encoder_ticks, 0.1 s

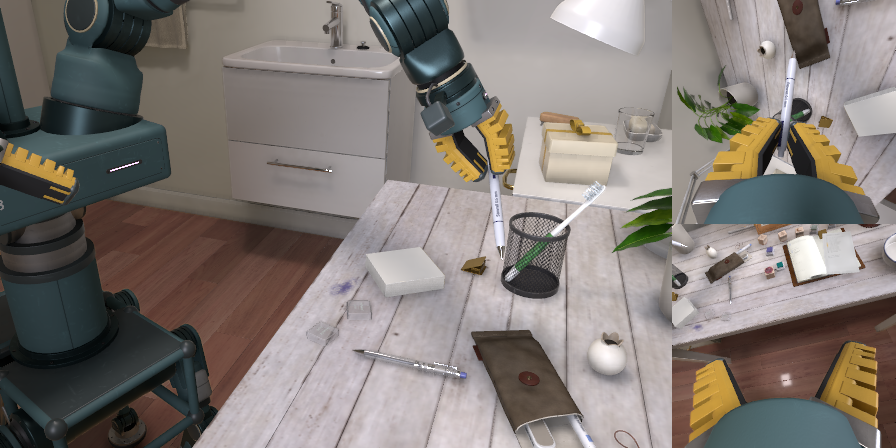R joints -20 19 -33 139 143 21 11, 497 -206 216, 66 21 -72, 26 -96 -4, 87. L joints 11 54 26 71 101 -55 -36, 757 226 215, 44 30 -85, -87 -10 -49, 7. Torso joints 82. Camera 1023 -401 455, -56 70 -44, 78 62 1
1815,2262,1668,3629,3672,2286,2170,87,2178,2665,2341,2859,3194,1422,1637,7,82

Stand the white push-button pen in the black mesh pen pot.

1815,2262,1668,3629,3672,2286,2170,87,2210,2684,2356,2772,3206,1408,1363,6,82
